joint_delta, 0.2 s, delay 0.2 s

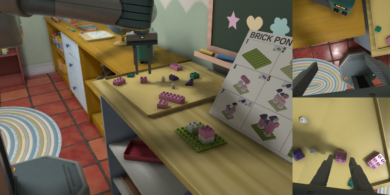R joints 79 37 -90 106 -100 86 1, 576 -165 58, 0 0 -100, -93 37 0, 43. L joints 107 42 -85 120 -71 98 -101, 489 185 317, 0 0 -100, 0 -100 0, 128. Torso joints 663. Base. Camera 133 -1222 442, 36 84 -41, 91 -41 -5

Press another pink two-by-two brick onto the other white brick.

R497498499498497495483500
